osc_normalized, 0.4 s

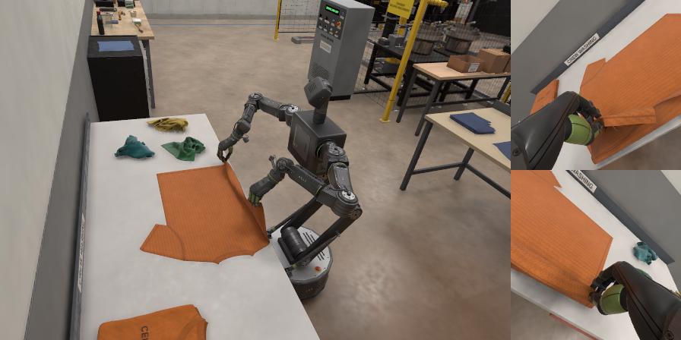R 425 -255 884, 0 0 -100, 100 0 0, 0, tips 17 45 122, 22 61 126, 4 59 125, -12 53 121, -27 55 109. L 424 244 978, 1 0 -100, -100 1 -1, 0, tips 18 -46 121, 23 -60 126, 4 -55 124, -13 -53 122, -28 -55 109. Base. Camera 920 1334 2001, -32 -75 -58, -94 34 8

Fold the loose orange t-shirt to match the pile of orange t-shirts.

[-0.053, -0.004, 0.001, 0.000, 0.000, 0.000, 1.00, 0.000, 0.000, 0.000, 0.000, 0.000, 0.000, 0.000, 0.000, 0.000, 0.000, 0.000, 0.000, 0.000, 0.000, 0.000, -0.054, 0.004, -0.002, 0.000, 0.000, 0.000, 0.99, 0.000, 0.000, 0.000, 0.000, 0.000, 0.000, 0.000, 0.000, 0.000, 0.000, 0.000, 0.000, 0.000, 0.000, 0.000, 0.065, 0.000, 0.000]
